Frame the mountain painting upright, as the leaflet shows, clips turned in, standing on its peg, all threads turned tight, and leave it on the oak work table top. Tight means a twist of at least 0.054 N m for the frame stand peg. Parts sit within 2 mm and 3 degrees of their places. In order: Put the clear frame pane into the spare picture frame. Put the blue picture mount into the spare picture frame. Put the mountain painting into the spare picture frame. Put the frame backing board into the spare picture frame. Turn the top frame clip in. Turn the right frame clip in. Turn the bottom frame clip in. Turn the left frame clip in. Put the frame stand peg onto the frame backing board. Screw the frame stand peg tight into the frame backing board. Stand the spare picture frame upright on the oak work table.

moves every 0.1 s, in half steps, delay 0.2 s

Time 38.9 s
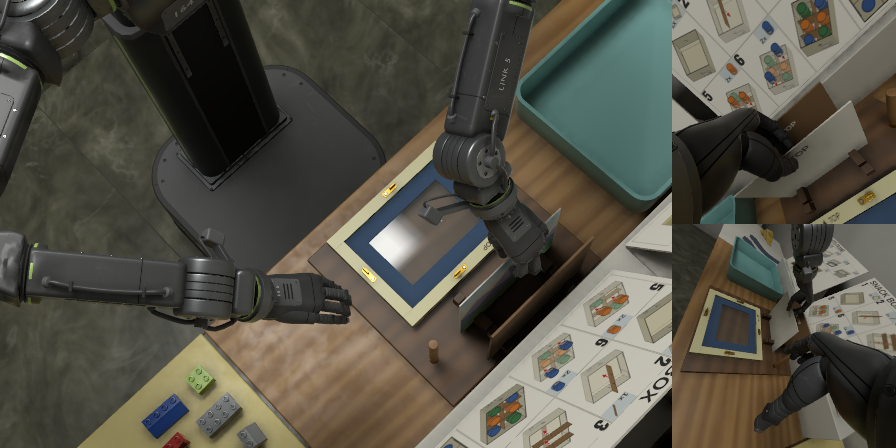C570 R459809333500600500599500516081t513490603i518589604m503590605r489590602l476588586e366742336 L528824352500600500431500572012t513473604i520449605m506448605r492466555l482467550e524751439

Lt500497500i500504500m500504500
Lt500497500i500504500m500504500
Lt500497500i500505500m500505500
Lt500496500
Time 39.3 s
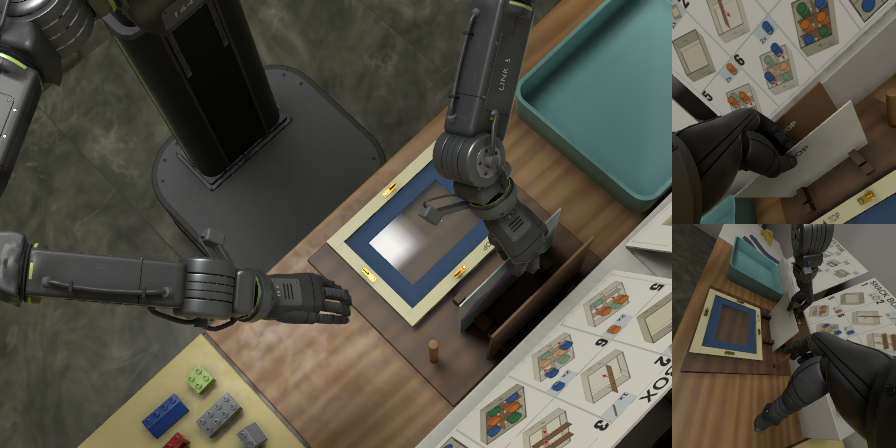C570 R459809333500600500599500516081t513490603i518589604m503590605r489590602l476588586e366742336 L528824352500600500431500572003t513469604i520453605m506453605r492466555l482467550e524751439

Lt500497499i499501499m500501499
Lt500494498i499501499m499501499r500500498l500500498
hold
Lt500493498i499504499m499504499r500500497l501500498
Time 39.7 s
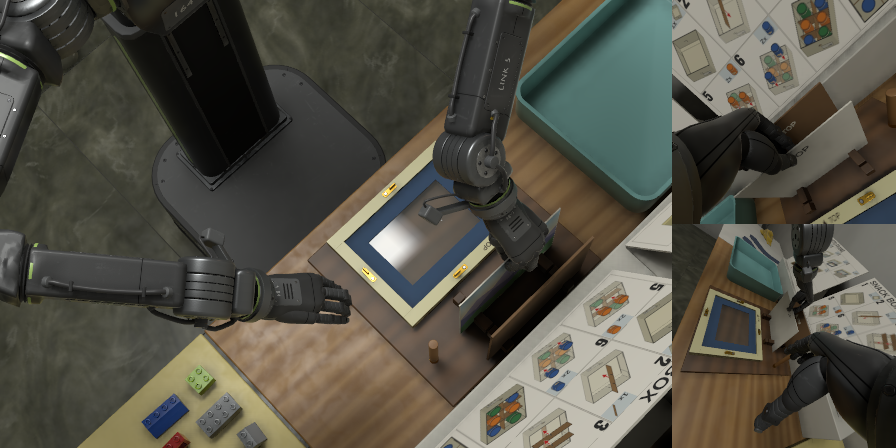C570 R459809333500600500599500516081t513490603i518589604m503590605r489590602l476588586e366742336 L528824352500600500431500572000t513468605i520456606m506456605r492466555l482467550e524751439

L501498504i499505499l501499498
hold
Lr500500498l500500498
hold
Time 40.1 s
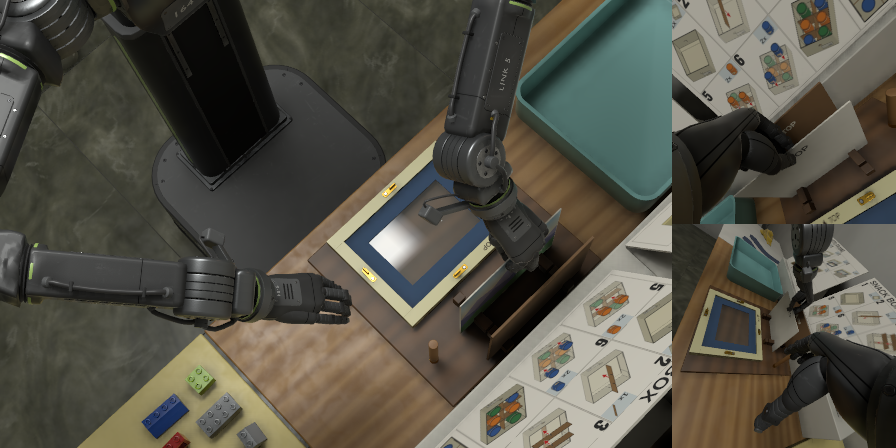C570 R459809333500600500599500516081t513490603i518589604m503590605r489590602l476588586e366742336 L528824352500600500431500572000t513467604i520456606m505456605r492466553l482467547e524751439

hold
L500484502
L500468502t501493498r500499499l500499499e500478498
Re504502499 L500452502
L499444504e505466505
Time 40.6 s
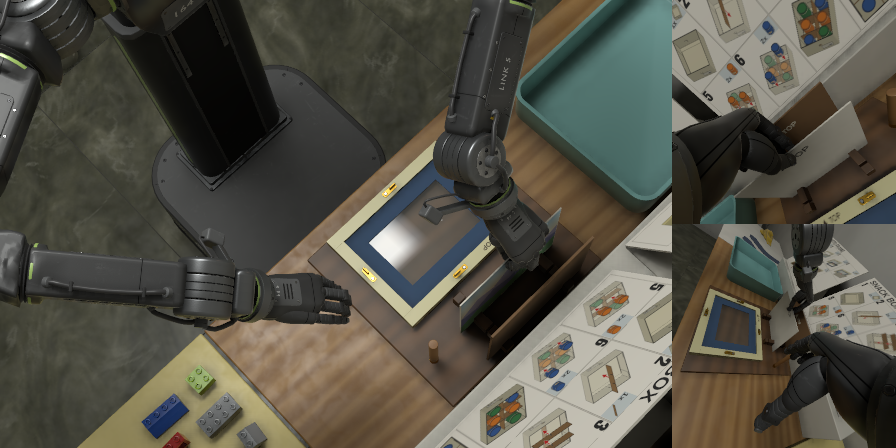C570 R459809333500600500599500516081t513490603i518589604m503590605r489590602l476588586e366742336 L528824352500600500431500572000t512468605i519457606m505456605r492466551l482467545e524751439

Re502508500 L491444511e510470511
L479446521500502500500e510466517
L457464540500504500500e516472526
L433480556500508500500e516474528
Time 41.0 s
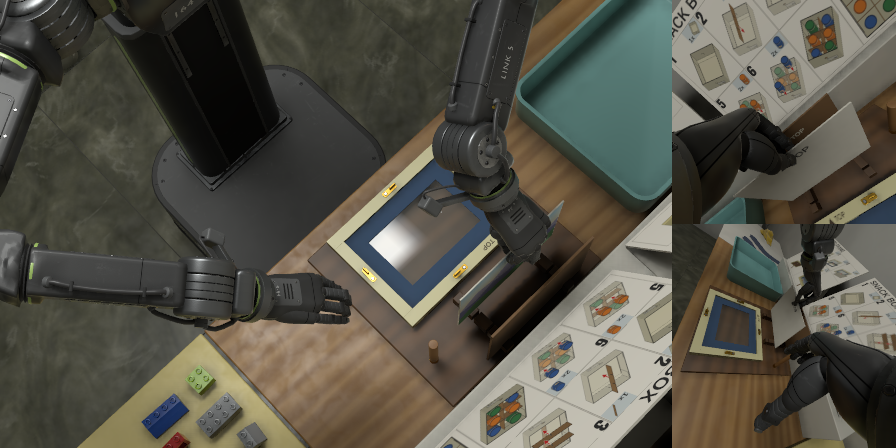C570 R459809333500600500599500516081t513490603i518589604m503590605r489590602l476588586e366741336 L527816352500600500431501572000t513467605i519457606m505456606r492465550l482466545e525746440

L421494570500510502500
L415502572500514502500
L417508570502522502500
L418514566502530500500e514498526
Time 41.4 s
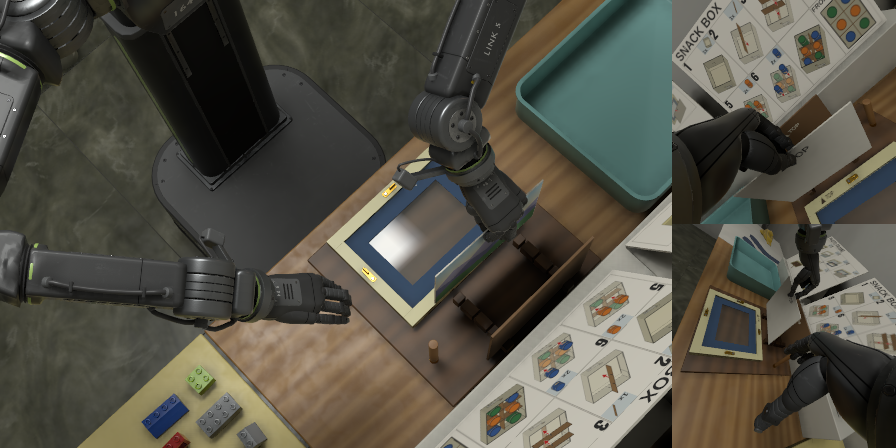C570 R459809334500600500599500516081t513490603i518589604m503590605r489590602l476588586e366742336 L518811360501600499434501575000t513467605i519457606m505456606r492465550l482466545e528741445

L422518563502536500500e511500523
L425518559500538502500e511500523
L434516552500534502500e509508519
L447514542500528502500e506508513
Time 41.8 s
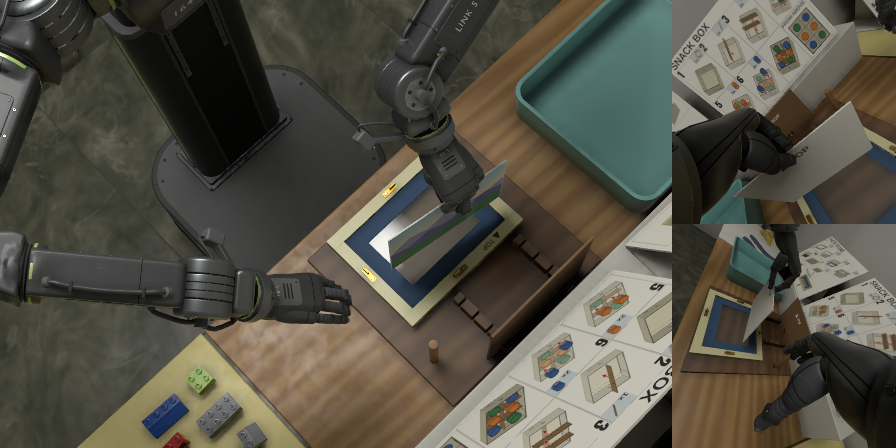C570 R459809334500600500599500516081t513490603i518589604m503590605r489590602l476588586e366742336 L505813370501600499445501584000t513467605i520457606m505456606r492465550l482466545e530741450

L464510529502520502500
L476504519502512500500
hold
L495500507500502500500
